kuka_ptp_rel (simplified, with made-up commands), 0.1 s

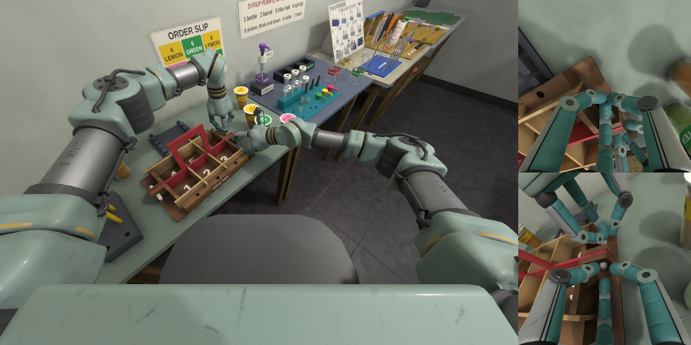R joints 70 25 -88 89 -111 25 -38, 593 83 38, 35 80 -48, 27 -58 -77, 18, tips 0 -17 147, 14 9 146, -14 9 147. L joints 91 13 -100 49 -115 102 -36, 647 142 45, -2 2 -100, 78 -63 -3, 1, tips 0 13 144, 9 0 144, -4 -1 140. Torso joints 247. Base. Head 0 54. Camera 100 0 512, 58 0 -81, 0 -100 0

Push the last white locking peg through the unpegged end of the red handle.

R: GRIP(18.9)
L: GRIP(3.4)
L: SET_thumb({thumb_x 0.0, thumb_y -5.0, thumb_z -2.7})
L: SET_index({index_x -5.9, index_y 3.5, index_z -4.1})
L: SET_middle({middle_x 5.5, middle_y 3.4, middle_z -3.9})
